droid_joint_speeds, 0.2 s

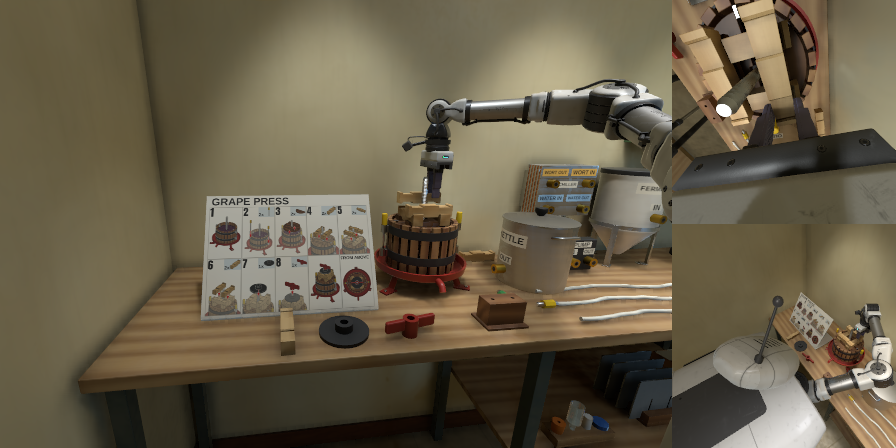R joints 31 110 -93 84 -70 89 -39, 799 114 261, 0 0 -100, 100 0 0, 27. Torso joints 677. Base. Camera -55 523 407, 96 -14 -26, -14 -99 1

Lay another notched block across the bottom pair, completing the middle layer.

[0.00, 0.01, -0.01, 0.02, -0.02, -0.02, 0.03, 1.00, 0.000, 0.000, 0.000, 0.00]
